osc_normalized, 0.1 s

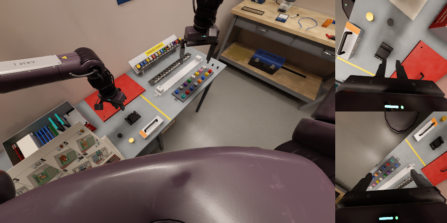R 535 -202 340, 0 0 -100, 0 100 0, 110. L 480 189 133, 0 0 -100, 41 91 0, 26. Base. Camera 122 -11 664, 48 -8 -87, -17 -99 0

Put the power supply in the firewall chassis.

[0.000, 0.000, 0.000, 0.000, 0.000, 0.000, -1.00, -0.063, -0.129, 0.002, -0.005, 0.001, -0.099, 0.53, 0.000, 0.000, 0.000]
